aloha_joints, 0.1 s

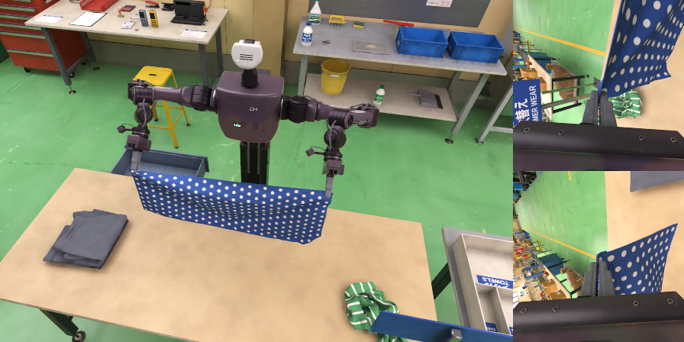R joints 144 91 -112 125 -74 -11 33, 511 -371 1246, 77 0 -64, -64 0 -77, 2. L joints 102 92 -71 124 -74 -9 -146, 509 381 1247, 76 0 -65, -64 -6 -76, 2. Torso joints 796. Base. Camera 1370 258 2217, -69 -12 -72, -18 98 1
[1.780, 1.603, -1.231, 2.162, -1.291, -0.164, -2.545, 0.02, 2.505, 1.581, -1.955, 2.174, -1.300, -0.185, 0.571, 0.02, 0.796, 0.000, 0.000, 0.000]

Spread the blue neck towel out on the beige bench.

[1.769, 1.578, -1.236, 2.139, -1.282, -0.179, -2.550, 0.00, 2.492, 1.567, -1.961, 2.150, -1.279, -0.189, 0.558, 0.04, 0.796, 0.000, 0.000, 0.000]
